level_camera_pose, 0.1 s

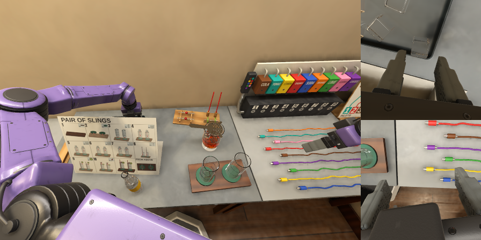R 472 418 235, -7 97 25, 97 0 26, 94. L -253 629 505, 0 100 0, 99 0 13, 42. Base. Head 20 51. Camera 1536, 0 78 63, 100 0 0
R618604309493597525597500526094 L437657376500600500599500513042 B500500500 E500500

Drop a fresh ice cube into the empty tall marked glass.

L437663376500600500599500514042
